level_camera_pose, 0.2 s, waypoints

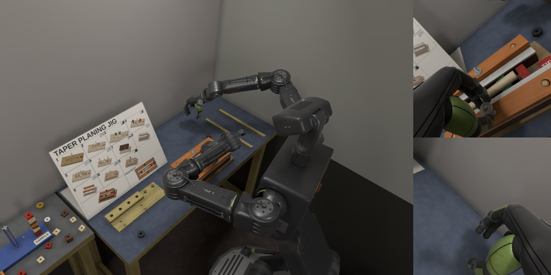R 7 1068 1297, 0 100 0, -85 0 53, 41, tips 15 19 124, 24 75 125, 6 74 126, -10 40 66, -21 39 59. L 96 1089 1011, 0 100 0, 76 0 -65, 16, tips 16 -29 124, 24 -61 126, 6 -59 126, -10 -42 58, -22 -41 52. Base. Camera 1204, 5 68 73, 100 -7 0
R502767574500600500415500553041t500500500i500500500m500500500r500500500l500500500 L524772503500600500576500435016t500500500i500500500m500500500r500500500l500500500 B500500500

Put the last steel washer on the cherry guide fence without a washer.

Ri499500500m500501500 L525773503500600500576500435001t500492498i499504499m501503499l501500501
